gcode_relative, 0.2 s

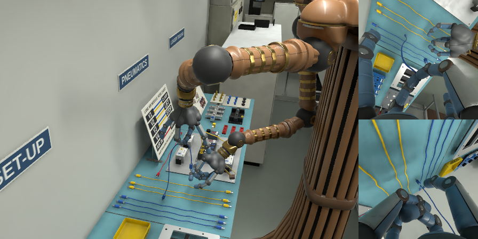R 496 169 102, 59 45 -67, 53 41 74, 0, tips 0 23 143, 30 0 179, 0 -22 105, -30 0 179. L 538 232 343, 0 0 -100, -27 -96 0, 0, tips 0 7 163, 115 0 177, 0 -8 163, -116 0 177. Base. Camera 252 1447 1071, 22 -87 -44, -97 -26 2

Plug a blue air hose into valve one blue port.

T1 G91 G1 X7.6 Y4.9 Z-12.5 A-0.2 B0.1 C-0.1 S0.0
T2 G91 G1 X-0.2 Y0.4 Z8.4
